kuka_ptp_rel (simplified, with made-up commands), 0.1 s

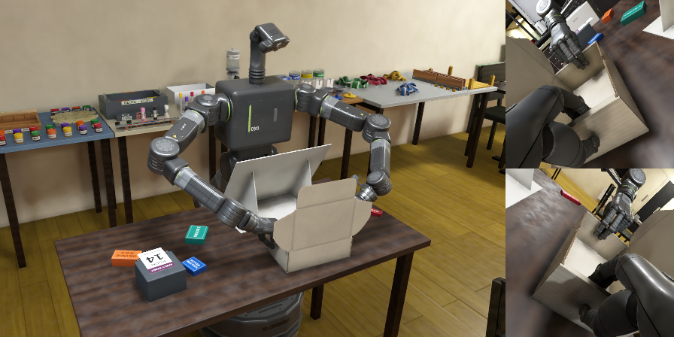R joints 75 51 -96 79 141 -49 -88, 493 -189 51, 4 28 -96, 10 96 28, 10, tips 16 41 122, 23 66 124, 7 66 124, -10 44 57, -22 42 51. L joints 78 34 -98 73 140 -45 -83, 511 59 51, 2 -29 -96, 0 96 -29, 9, tips 14 -42 123, 23 -65 125, 6 -67 125, -10 -43 56, -22 -41 51. Torso joints 272. Base. Camera 1576 -886 885, -80 45 -40, 48 88 3

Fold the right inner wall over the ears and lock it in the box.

R: PTP_REL {A1 0.11, A2 0.05, A3 0.03, A4 0.13, A5 -0.08, A6 -0.01, A7 0.18}
R: GRIP(15.1)
R: SET_thumb({thumb_x 0.0, thumb_y -2.4, thumb_z 0.1})
R: SET_index({index_x 0.0, index_y 1.6, index_z -0.8})
L: PTP_REL {A1 0.22, A2 0.17, A3 0.00, A4 0.37, A5 -0.12, A6 0.04, A7 0.33}
L: GRIP(14.2)
L: SET_thumb({thumb_x -0.2, thumb_y 2.3, thumb_z 0.1})
